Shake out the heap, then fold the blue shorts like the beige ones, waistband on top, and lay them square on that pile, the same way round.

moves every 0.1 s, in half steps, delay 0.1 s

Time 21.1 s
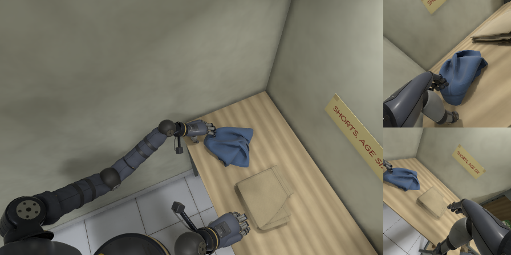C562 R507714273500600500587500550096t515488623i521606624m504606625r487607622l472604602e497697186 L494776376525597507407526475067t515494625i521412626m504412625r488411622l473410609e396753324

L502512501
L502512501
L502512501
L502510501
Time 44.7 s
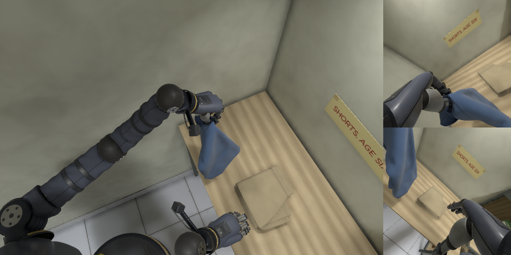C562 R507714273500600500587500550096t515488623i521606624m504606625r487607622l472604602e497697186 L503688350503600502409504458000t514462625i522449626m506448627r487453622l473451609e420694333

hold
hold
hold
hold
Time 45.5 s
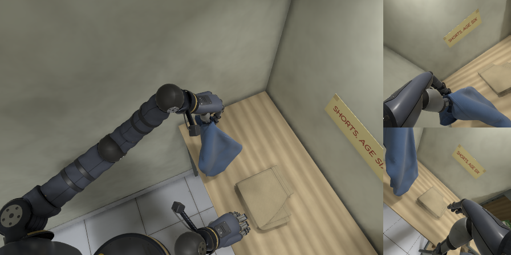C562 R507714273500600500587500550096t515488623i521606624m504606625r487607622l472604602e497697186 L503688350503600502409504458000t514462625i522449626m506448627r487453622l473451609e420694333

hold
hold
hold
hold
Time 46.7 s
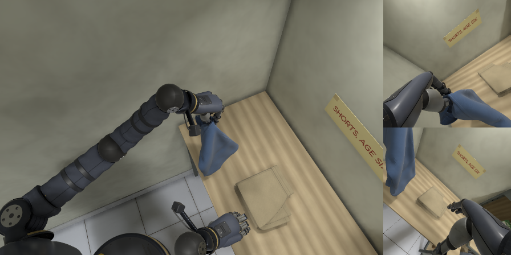C562 R507714273500600500587500550096t515488623i521606624m504606625r487607622l472604602e497697186 L503688350503600502409504458000t514462625i522449626m506448627r487453622l473451609e420694333

hold
hold
hold
hold
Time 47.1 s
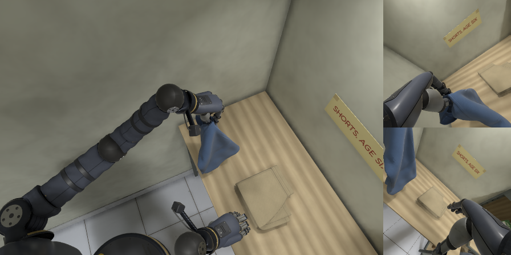C562 R507714273500600500587500550096t515488623i521606624m504606625r487607622l472604602e497697186 L503688350503600502409504458000t514462625i522449626m506448627r487453622l473451609e420694333

hold
hold
hold
hold
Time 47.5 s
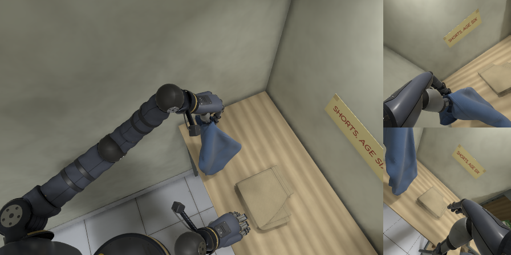C562 R507714273500600500587500550096t515488623i521606624m504606625r487607622l472604602e497697186 L503688350503600502409504458000t514462625i522449626m506448627r487453622l473451609e420694333

hold
hold
hold
hold
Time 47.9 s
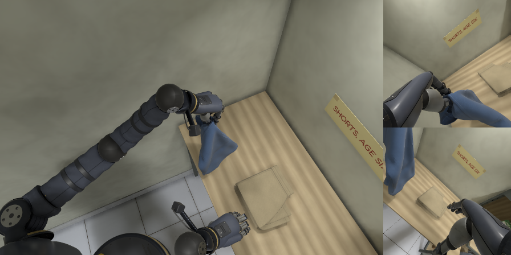C562 R507714273500600500587500550096t515488623i521606624m504606625r487607622l472604602e497697186 L503688350503600502409504458000t514462625i522449626m506448627r487453622l473451609e420694333

hold
hold
hold
hold
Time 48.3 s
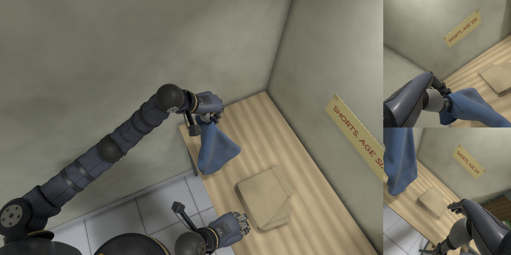C562 R507714273500600500587500550096t515488623i521606624m504606625r487607622l472604602e497697186 L503688350503600502409504458000t514462625i522449626m506448627r487453622l473451609e420694333

hold
hold
hold
hold
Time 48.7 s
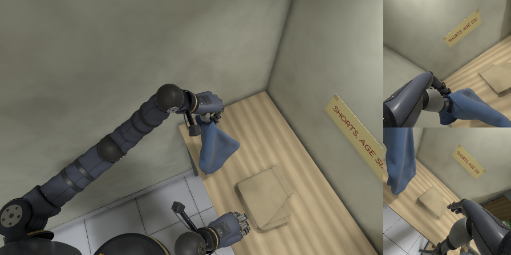C562 R507714273500600500587500550096t515488623i521606624m504606625r487607622l472604602e497697186 L503688350503600502409504458000t514462625i522449626m506448627r487453622l473451609e420694333

hold
hold
hold
hold
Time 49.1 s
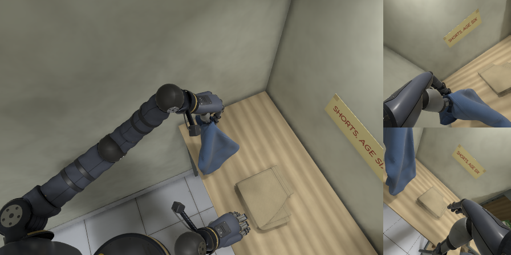C562 R507714273500600500587500550096t515488623i521606624m504606625r487607622l472604602e497697186 L503688350503600502409504458000t514462625i522449626m506448627r487453622l473451609e420694333

hold
hold
hold
hold
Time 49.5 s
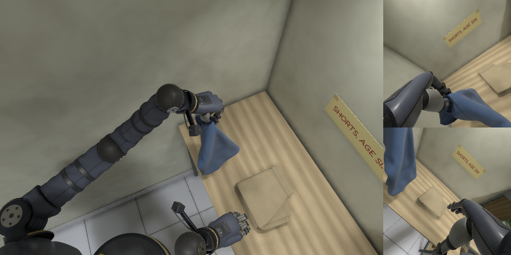C562 R507714273500600500587500550096t515488623i521606624m504606625r487607622l472604602e497697186 L503688350503600502409504458000t514462625i522449626m506448627r487453622l473451609e420694333

hold
hold
hold
hold
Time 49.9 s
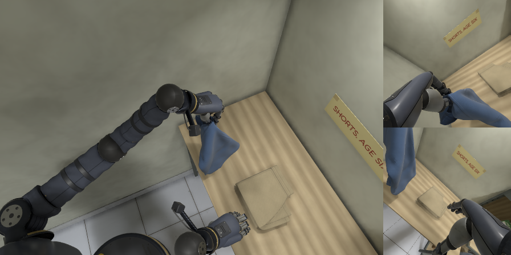C562 R507714273500600500587500550096t515488623i521606624m504606625r487607622l472604602e497697186 L503688350503600502409504458000t514462625i522449626m506448627r487453622l473451609e420694333

hold
hold
hold
hold
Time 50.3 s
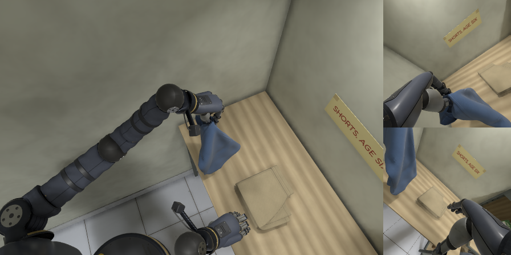C562 R507714273500600500587500550096t515488623i521606624m504606625r487607622l472604602e497697186 L503688350503600502409504458000t514462625i522449626m506448627r487453622l473451609e420694333

hold
hold
hold
hold
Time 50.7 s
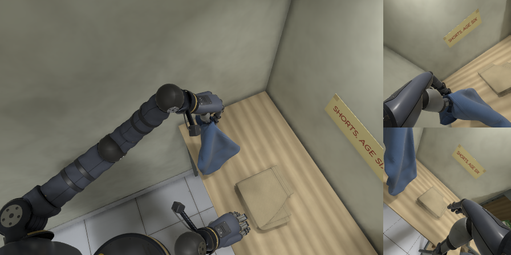C562 R507714273500600500587500550096t515488623i521606624m504606625r487607622l472604602e497697186 L503688350503600502409504458000t514462625i522449626m506448627r487453622l473451609e420694333

hold
hold
hold
hold
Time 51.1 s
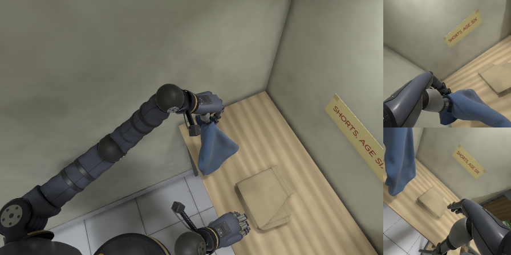C562 R507714273500600500587500550096t515488623i521606624m504606625r487607622l472604602e497697186 L503688350503600502409504458000t514462625i522449626m506448627r487453622l473451609e420694333

hold
hold
hold
hold
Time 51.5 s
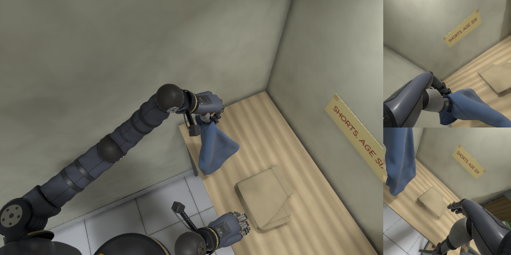C562 R507714273500600500587500550096t515488623i521606624m504606625r487607622l472604602e497697186 L503688350503600502409504458000t514462625i522449626m506448627r487453622l473451609e420694333

hold
hold
hold
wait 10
R500494500e500494500 L500494500e496490505
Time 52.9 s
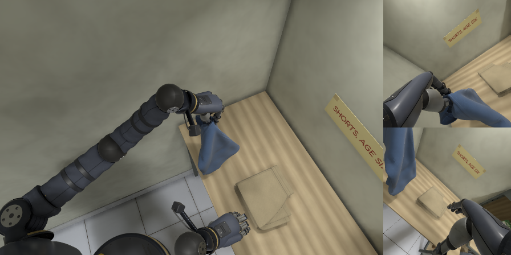C562 R507714273500600500587500550096t515488623i521606624m504606625r487607622l472604602e497697186 L503688350503600502409504458000t514462625i522449626m506448627r487453622l473451609e420694333

R500486500e500486500 L500486500e496482505
R498474499e500474500 L498472499e499472502
R498464499e500464500 L498462499e500464500
R498452499e500454500 L499452497e500452500
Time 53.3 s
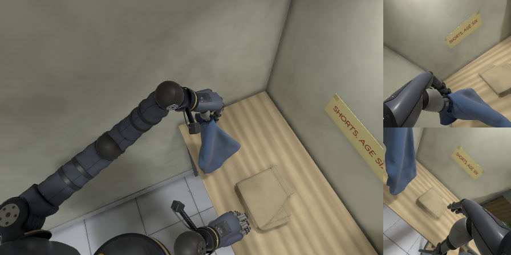C562 R507710273500600500587500550096t515488623i521606624m504606625r487607622l472604602e497694186 L503683351503600502409504458000t514462625i522449626m506448627r487453622l473451609e420690333

R498446499e499452502 L498446499e503446497
R500450500e499456502 L498450499e501452498
R500456500e500458500 L500454500e501456498
R500460500e500460500 L500458500e500458500
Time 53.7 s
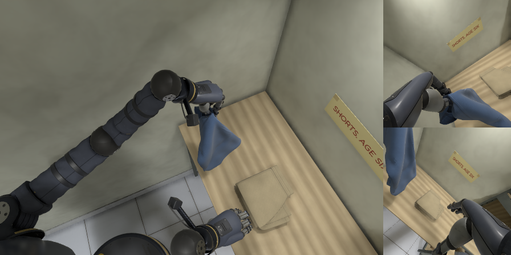C562 R507700273500600500587500550096t515488623i521606624m504606625r487607622l472604602e497685187 L503673350503600502409504458000t514462625i522449626m506448627r487453622l473451609e420680333

R498458499e500458500 L500456500e500456500
R498456499e500456500 L498456499e500458500
R498458499e500458500 L498458499e500460500
R500458500e500458500 L498458499e503458499
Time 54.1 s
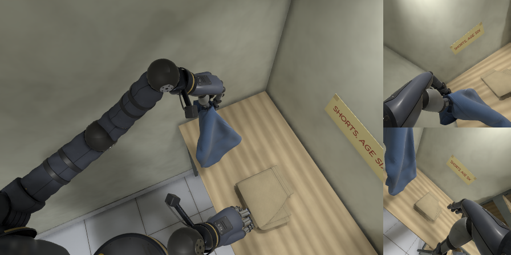C562 R507691273500600500587500550096t515488623i521606624m504606625r487607622l472604602e497676187 L502664351503600502409504458000t514462625i522449626m506448627r487453622l473451609e420671333

R500458500e500458500 L500456500e500456500
R500458500e500458500 L501458498e499456502
R500456500e500456500 L500456500e500456500
R498454499e500454500 L498454499e503454499
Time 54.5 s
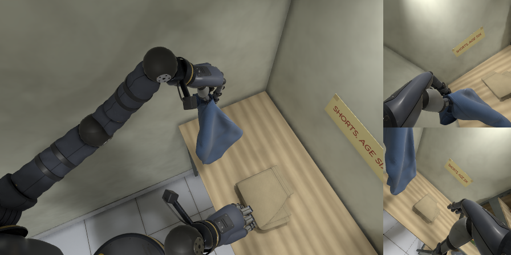C562 R507682273500600500587500550096t515488623i521606624m504606625r487607622l472604602e497666187 L503655350503600502409504458000t514462625i522449626m506448627r487453622l473451609e420662333

R498454499e500454500 L498452499e500454500
R498454499e500454500 L498452499e500454500
R501456498e500456500 L500456500e500456500
R501462498e501460498 L500462500e499460502
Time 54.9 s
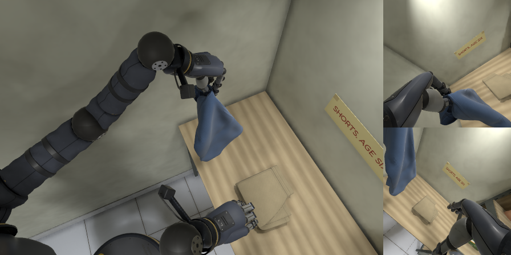C562 R507672273500600500587500550096t515488623i521606624m504606625r487607622l472604602e497657187 L502645351503600502409504458000t514462625i522449626m506448627r487453622l473451609e420652333

R500472500e499468497 L500472500e498470504
R500486500e500480500 L498484499
hold
hold
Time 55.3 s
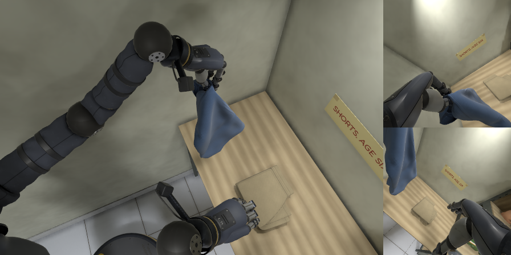C562 R507667273500600500587500550096t515488623i521606624m504606625r487607622l472604602e497650186 L502640350503600502409504458000t514462625i522449626m506448627r487453622l473451609e420646333

R500496500
hold
hold
hold
